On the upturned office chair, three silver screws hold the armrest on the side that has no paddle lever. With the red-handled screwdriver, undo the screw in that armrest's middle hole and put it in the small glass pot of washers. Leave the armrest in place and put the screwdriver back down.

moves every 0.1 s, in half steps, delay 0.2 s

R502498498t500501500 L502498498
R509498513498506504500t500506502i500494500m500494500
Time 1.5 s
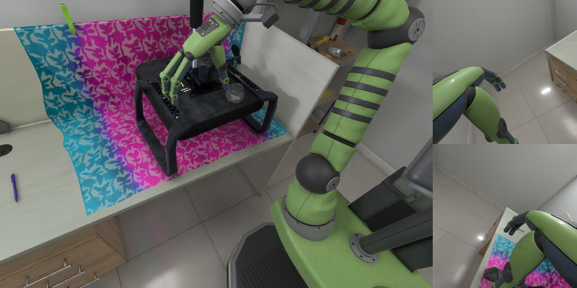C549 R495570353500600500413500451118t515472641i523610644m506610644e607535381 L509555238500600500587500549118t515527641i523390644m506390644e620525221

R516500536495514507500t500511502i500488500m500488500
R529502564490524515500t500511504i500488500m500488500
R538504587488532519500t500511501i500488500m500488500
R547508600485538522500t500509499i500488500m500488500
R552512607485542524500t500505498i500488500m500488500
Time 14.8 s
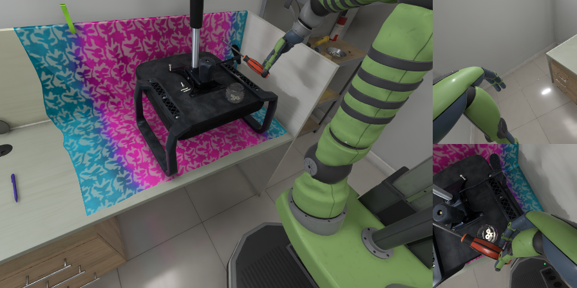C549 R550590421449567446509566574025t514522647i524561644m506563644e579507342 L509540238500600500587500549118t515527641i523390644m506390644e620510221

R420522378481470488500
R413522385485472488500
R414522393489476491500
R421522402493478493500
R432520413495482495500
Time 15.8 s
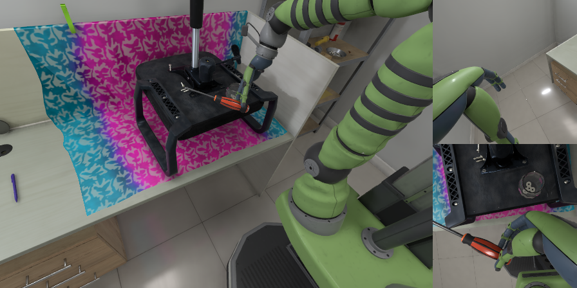C549 R527598381477560424497578563025t514522647i524561644m506563644e583507330 L509540238500600500587500549118t515527641i523390644m506390644e620510221

R502498498
Rt506537496
hold
L500500500
L493504505500502502500
L480510512
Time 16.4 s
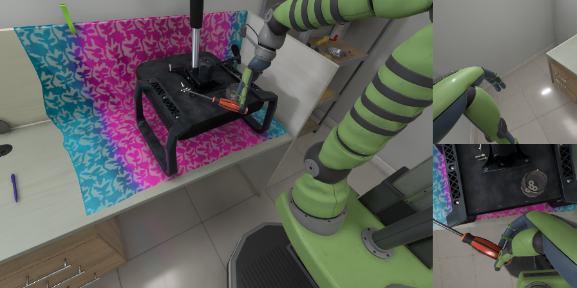C549 R526598380477560424497578563025t516522647i524562644m506563644e583507329 L509540238500600500587500549118t515527641i523390644m506390644e620510221

L467518522501504506500
L454528531501506506500
L441538541503508510500
L428548550503510510500
L416558563505512513500
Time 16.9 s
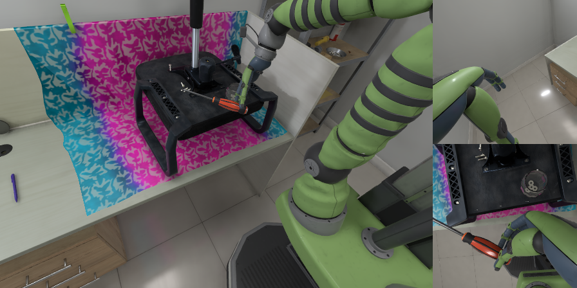C549 R526598380477560424497578563025t516522647i524562644m506563644e583507329 L505542241498600500588501547118t515527641i523390644m506390644e617511222

L407568572507514513500e433522522
L400580583508516515500e425528523
L395592590510518515500e419534523
L392606600514520516500e414540528
L393618608516522516500e410546530
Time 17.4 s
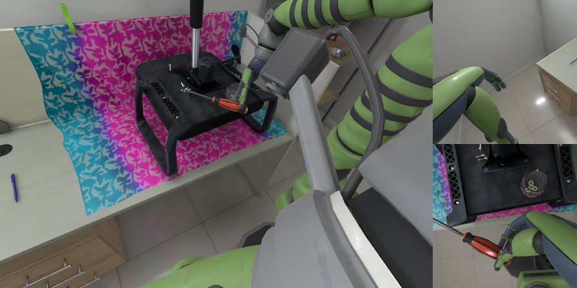C549 R526598381477560424497578563025t516522647i524562644m506563644e583507329 L486555254491599504592507540118t515527641i523390644m506390644e603515228

L393630618520522516500e406554529
L399640625524524515500e404562529
L406648630529526513500e402570527
Rt503537496 L418654635533526512500e402578525
L429660639537526512500e403586523
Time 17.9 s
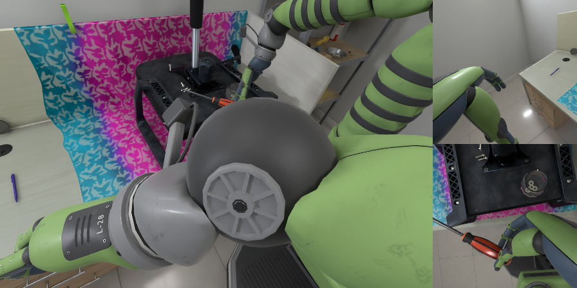C549 R526598381477560424497578563025t516522647i524562644m506563644e583507329 L466576273483598514595512529118t515527641i523390644m506390644e589523232

L443662642541526511500e405592521
L457664642545526507500e407600519
L472662640550524506500e411606518
L486658635552522502500
L501652631556520503500
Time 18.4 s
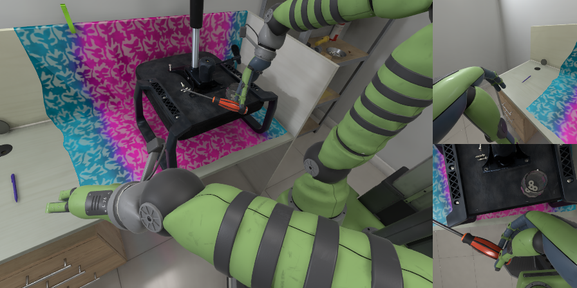C549 R526598380477560424497578563025t515522647i524562644m506563644e583507329 L451605301482590539598514515118t515528641i523390644m506390644e570539237

L514642624557520499500
L523632615559518499500
L532620606559516497500e441624505
L537608595559512495500e451620508
L544596586557512495500e459618509
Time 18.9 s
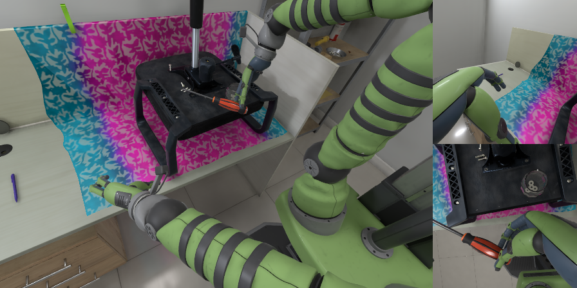C549 R526598381477560424497578563025t515522647i524562644m506563644e583507329 L450633327488572569599511505118t515528641i523390644m506390644e555561239

L548584574557510493500e463618506
L549574564555508492500
L548562554551506492500
L547554544549504494500
L544546535545502493500e488590503
